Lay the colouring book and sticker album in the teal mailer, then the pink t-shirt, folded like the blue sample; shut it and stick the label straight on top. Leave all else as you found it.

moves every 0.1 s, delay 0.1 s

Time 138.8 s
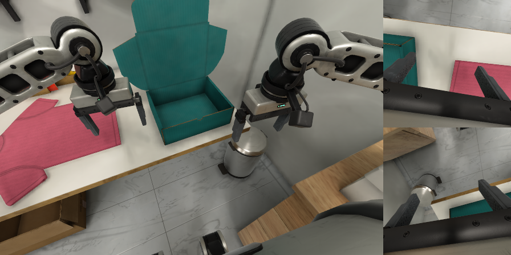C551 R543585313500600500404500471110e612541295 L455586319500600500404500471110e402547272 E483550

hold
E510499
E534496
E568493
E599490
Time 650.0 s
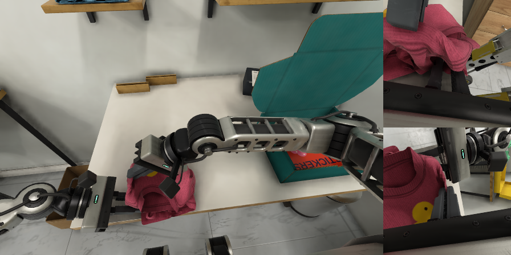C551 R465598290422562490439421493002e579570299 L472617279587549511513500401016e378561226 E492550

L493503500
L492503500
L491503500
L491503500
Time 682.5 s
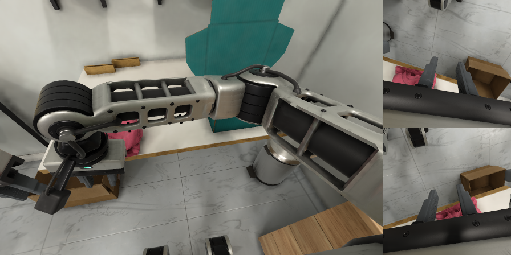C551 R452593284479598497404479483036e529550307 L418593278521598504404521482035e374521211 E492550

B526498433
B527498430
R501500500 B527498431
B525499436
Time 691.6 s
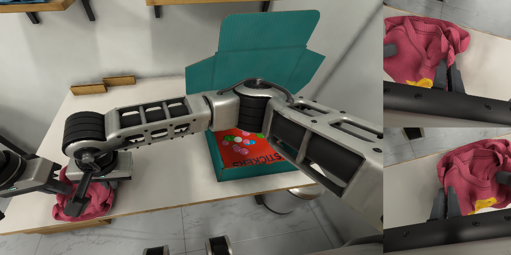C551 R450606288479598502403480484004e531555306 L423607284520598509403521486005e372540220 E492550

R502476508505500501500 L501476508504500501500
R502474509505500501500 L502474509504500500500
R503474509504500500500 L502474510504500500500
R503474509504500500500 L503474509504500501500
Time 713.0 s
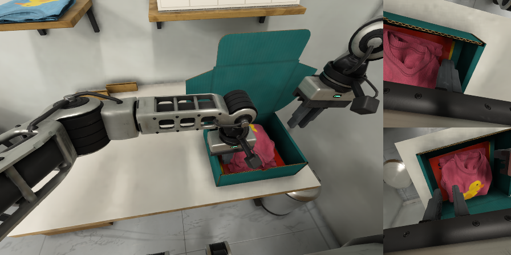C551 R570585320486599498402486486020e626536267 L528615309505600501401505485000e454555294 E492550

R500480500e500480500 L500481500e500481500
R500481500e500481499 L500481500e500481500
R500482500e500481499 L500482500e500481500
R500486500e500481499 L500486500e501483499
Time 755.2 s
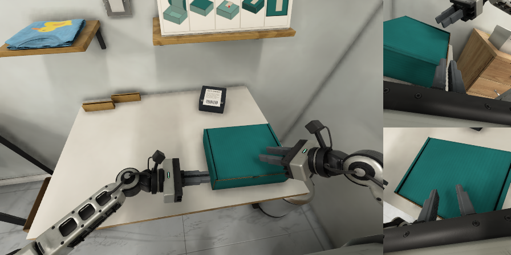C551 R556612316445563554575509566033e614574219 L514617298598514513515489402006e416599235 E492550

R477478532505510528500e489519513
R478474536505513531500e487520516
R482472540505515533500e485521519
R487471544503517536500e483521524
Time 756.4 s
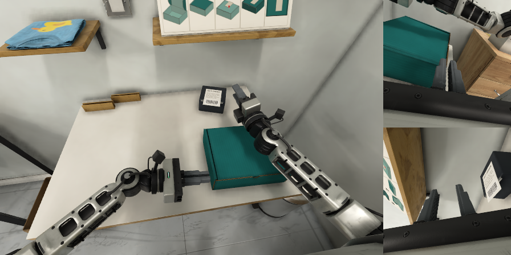C551 R539593369477496597523597510033e590596255 L514617298598514513515489402006e416599235 E492550

R480529521480514514500e478495539
R479528515480513510500e480492537
R480525509480511507500e481489535
R482522504481510504500e482488530
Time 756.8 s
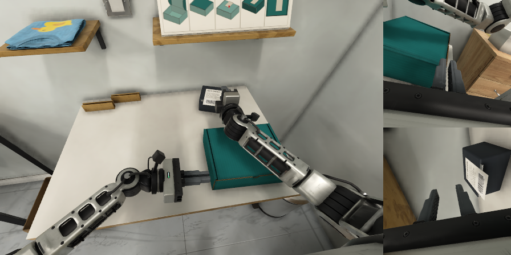C551 R531605380498522597498597478033e580594272 L514617298598514513515489402006e416599235 E492550

R485518501484509501500e484488527
R488514499486507500500e487489523
R491510497488505499500e489490518
R494507497491504498500e491491514
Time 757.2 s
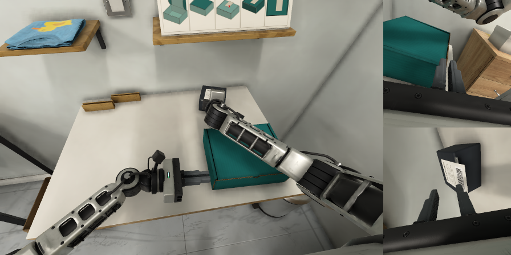C551 R524613380510546588491589455033e573589284 L514617298598514513515489402006e416598235 E492550

R496505498494503498500e493493510
R498502499496502499500e496496506
R499501499
hold
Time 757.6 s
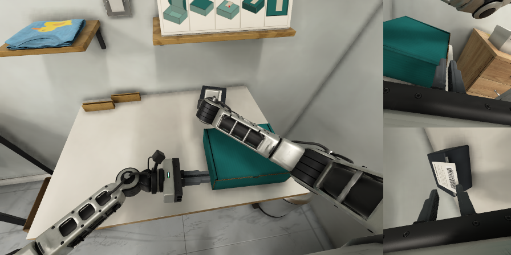C551 R522616379515554583490584447033e570586288 L514617298598514513515489402006e416598235 E492550

hold
hold
R501504501
R502509501
R502513503499500500500
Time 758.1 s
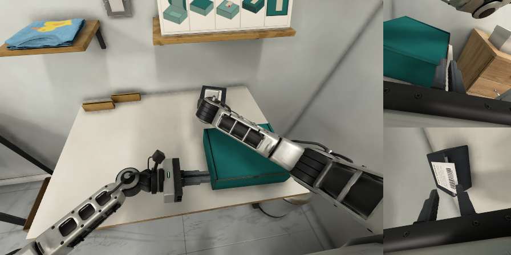C551 R522616379515554582490584446033e570586288 L514617298598514513515489402006e416598235 E492550

R501514505499501501497
R502513507
R502513508499500500497
R503511510
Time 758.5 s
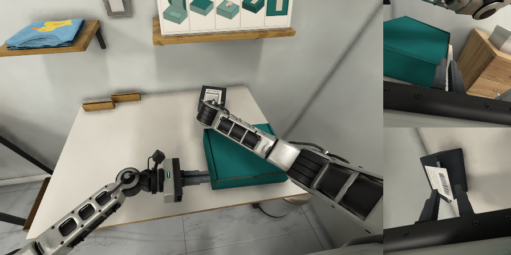C551 R523623382516556582489583446027e567587289 L514617298598514513515489402006e416598235 E492550

R502510511500500500497
R501507510
R501505509
hold
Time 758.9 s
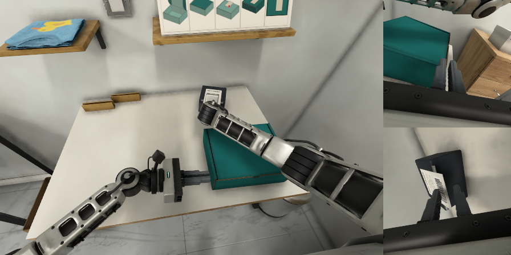C551 R524627386516556581489583445024e565586290 L514617298598514513515489402006e416598235 E492550

hold
R500500500
R501500500500500500497
R500500500
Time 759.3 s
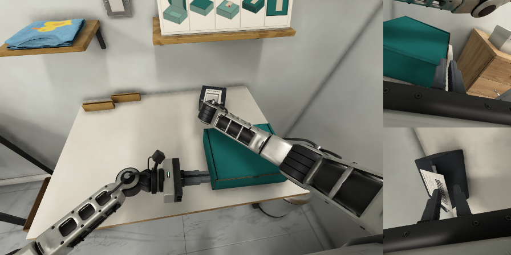C551 R524627387516556581489583445024e564586290 L514617298598514513515489402006e416598235 E492550

hold
R500500499500500500497
R499498497500499500500
R499498497499499500497
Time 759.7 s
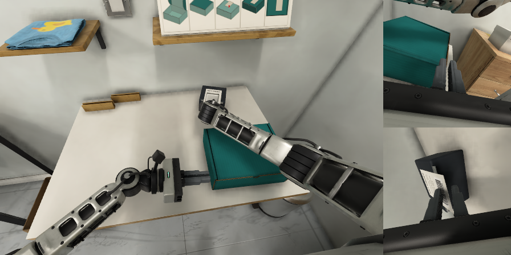C551 R524627387516556582489583445018e564586290 L514617298598514513515489402006e416598235 E492550

hold
R500499500500500500497
hold
R500500500500500500497
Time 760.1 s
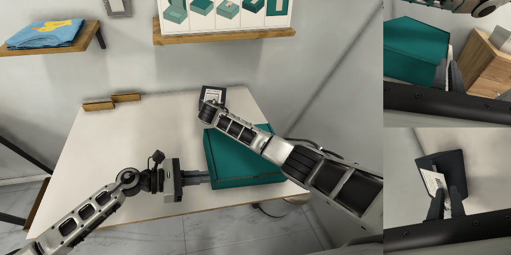C551 R524627386515556581490583445012e565586290 L514617298598514513515489402006e416598235 E492550

hold
R500501500500500500497
hold
hold
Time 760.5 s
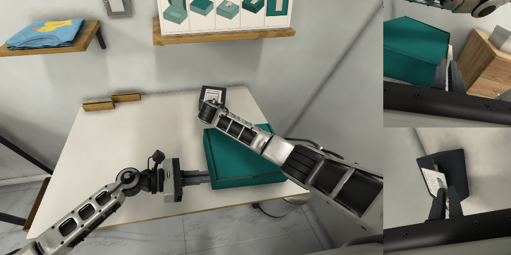C551 R524625387515555582490583446006e565586290 L514617298598514513515489402006e416599235 E492550

hold
hold
L500500500
hold
hold
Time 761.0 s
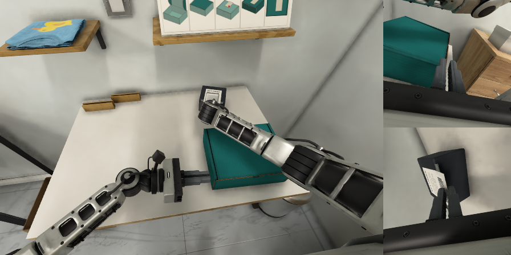C551 R524625387515555582490584446006e565586290 L514617298598514513515489402006e416599235 E492550

hold
R501503501
R501502502497501500500
R501500503
R501498503498500500504
R501497503
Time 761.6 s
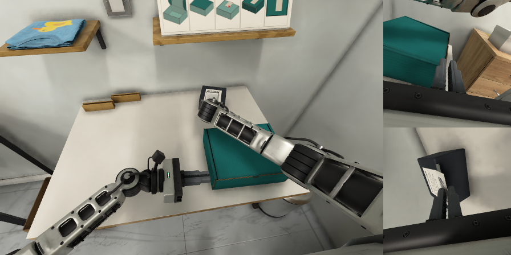C551 R524625387516556581490583445005e565585291 L514617298598514513515489402006e416599235 E492550

R501498503499500500504
R501498503
R501499503499500500504
R501498502
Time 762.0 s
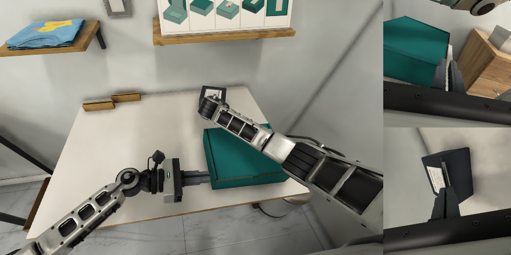C551 R524622388515556581490583445001e566585291 L514617298598514513515489402006e416598235 E492550

R501497502499500500490
R501495503
R501493503
R501494504
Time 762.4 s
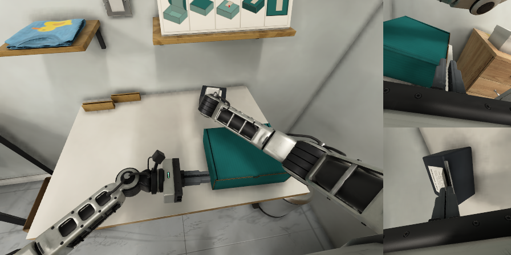C551 R524621388515557580490582444000e566584292 L514617298598514513515489402006e416598235 E492550

R500495503
R500494502
R500494502
R500495502
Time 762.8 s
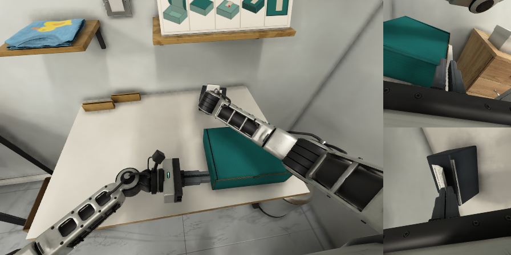C551 R525618389515557581490582444000e566583293 L514617298598514513515489402006e416598235 E492550

R500495502
R501494502
R501494502
R500495502
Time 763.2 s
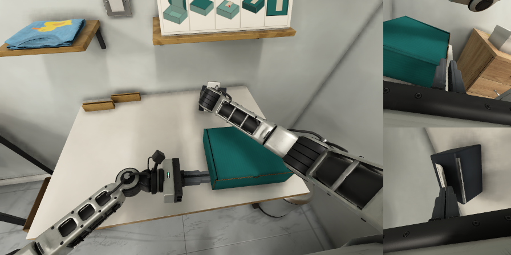C551 R525616390515557581490582444000e566582293 L514617298598514513515489402006e416598235 E492550

R500495503
R500495502
R501495502
R501495502
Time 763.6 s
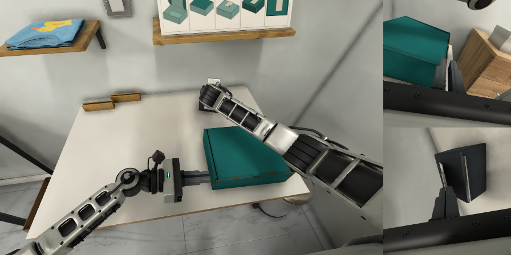C551 R525613391515557581490582444000e566581294 L514617298598514513515489402006e416598235 E492550

R500495501
R500495501
R500494501
R500494501
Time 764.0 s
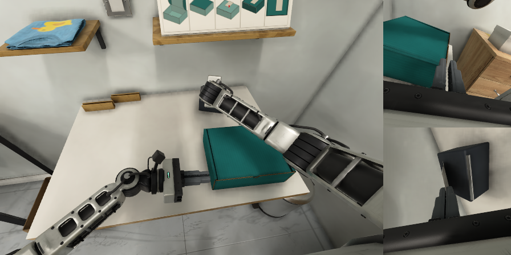C551 R525611392515557581490582444000e566581295 L514617298598514513515489402006e416598235 E492550

R500494500
R500495500
R500497500
hold
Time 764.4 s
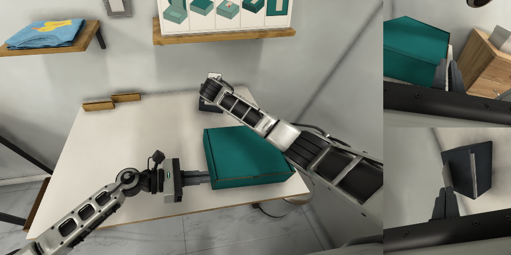C551 R525609392515557581490582444000e566580295 L514617298598514513515489402006e416598235 E492550

hold
R501497500
R501493500
R500491499
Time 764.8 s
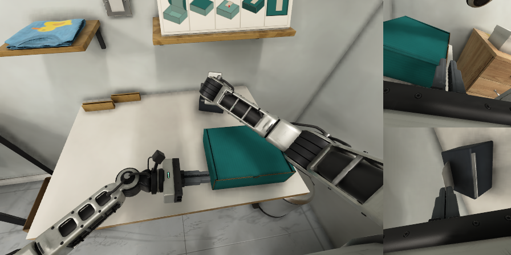C551 R525607392515557581490582444000e567580296 L514617298598514513515489402006e416598235 E492550

R500490498
R500488497
R500487497
R500487496
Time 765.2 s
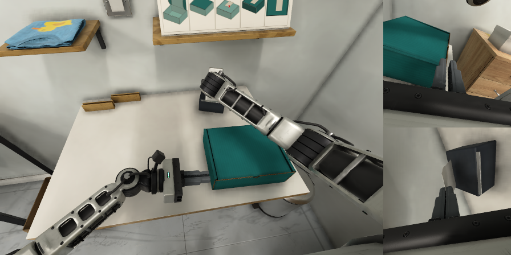C551 R525603391515557581490582444000e568579296 L514617298598514513515489402006e416598235 E492550

R500487495
R500492497
hold
hold
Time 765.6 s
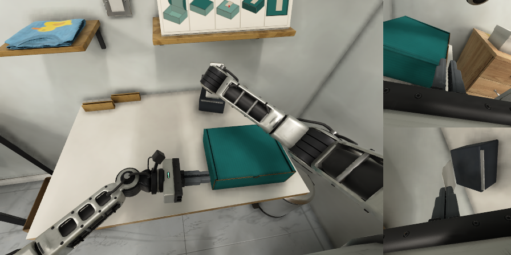C551 R525598389515557581490582444000e569578296 L514617298598514513515489402006e416598235 E492550

R502500496501500500500
R504499490503499500500e513502494
R506499485504498500500
R508499482505497500500
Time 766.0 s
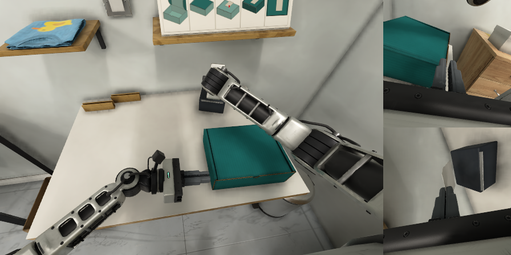C551 R526598387515555582490583445000e572579295 L514617298598514513515489402006e416598235 E492550

R509499479506497499500
R510499476506497499500
R511499474506497499500 L500499502500499501500
R512499474507497499500 L500498504500499503500
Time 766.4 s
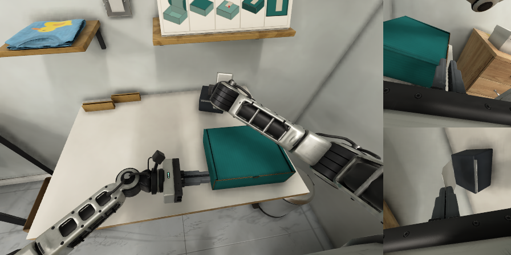C551 R531598376511547588494588453000e584583286 L514617298598514513515489402006e416598235 E492550

R512500474506496500500 L499498505500499505500
R513502473505496500500 L499497507500499505500
R513504474505497499500 L499496509499498506500
R513505474505497499500 L499496510499498507504
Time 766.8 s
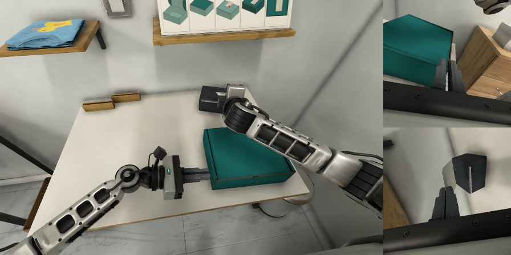C551 R536598366507540591496592460000e593584278 L514616300597520515517490402006e414597238 E492550

R513506474504496500500 L499496512500498507504
R513507474504496500500 L500497513500497508496
R512508475505497500500 L501497515499497508500
R512508475505497500500e521490480 L502496516499497507500
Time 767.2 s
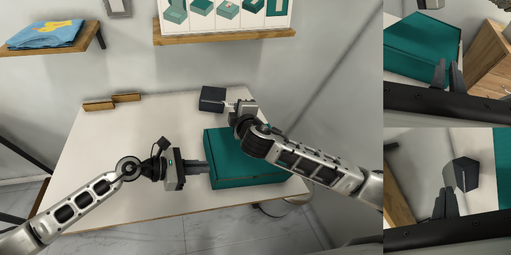C551 R541600354501534594499594466000e604582268 L514615305593531518522491403002e411594245 E492550

R511507474504496500500 L503496517500498507500
R511507473504496500500 L504496517500498508497
R511507473504497500500 L506497518499497508500
R510507473504498500500 L507497518499497508500
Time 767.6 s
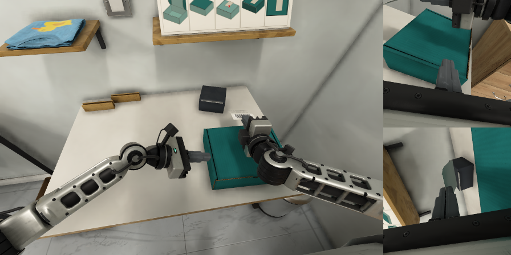C551 R547604340495526596501596474000e614575256 L516613314588543522527493404000e414591255 E492550

R509507473503498500500 L507498518499498508500
R510507473503498500500 L507498518499498507500
R509507473503498500500 L509499516500497507500
R508506474503498500500 L510500515500497508500
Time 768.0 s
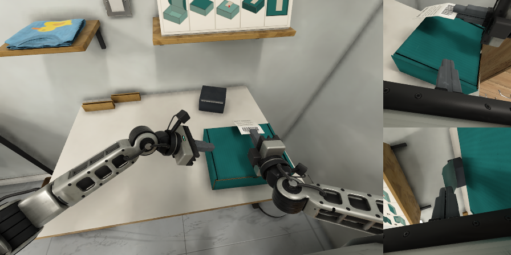C551 R551606330492522597501598478000e618571251 L518612321582551524531495405000e418589261 E492550

R507506477503499500500 L512500515499498507500
R506505480502499500500 L515501514499498507500
R505504485501499500500 L517502513500498506500
R503503489501499500500 L518501511500498505500
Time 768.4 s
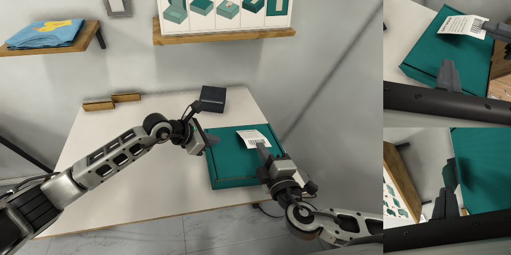C551 R554609318490518598502598482000e622567245 L525612328574561526535498406000e429587270 E492550

R501502494 L516502509500499504500
R501501498 L514501507500499504500
L511501506
L508501504500499502500
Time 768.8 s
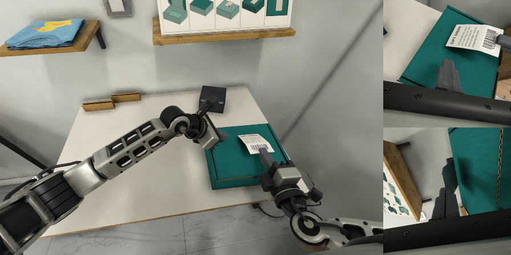C551 R555610316489517598502598483000e622566245 L531613332570566527536500407000e435585274 E492550

L504501502
hold
hold
R500501502 L503500500
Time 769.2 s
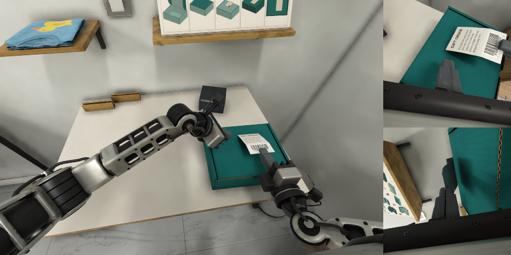C551 R555610316489517598502598483000e622566245 L533613333569567528537501407000e438585275 E492550

R500503504 L507500501
R500504505 L511500502
R500505505 L513501503
R500506503 L513501503
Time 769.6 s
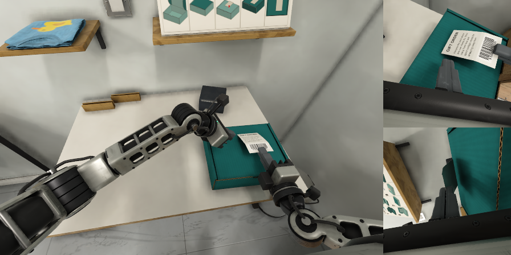C551 R555611318489517598502599483000e622567245 L537613333569567528537500407000e440585276 E492550

R500506501 L514502503
R500507499 L514502503499500500500
R500509496 L514502503
R500509495 L514503503
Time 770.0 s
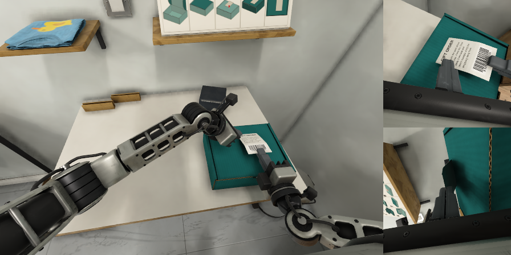C551 R555615318489517598502599483000e620569245 L544614335569567527537500407000e448583278 E492550

R501509496 L513504502
R501509497e498503501 L513505502
R500509498e498503502 L513506502
R500507499 L512506502
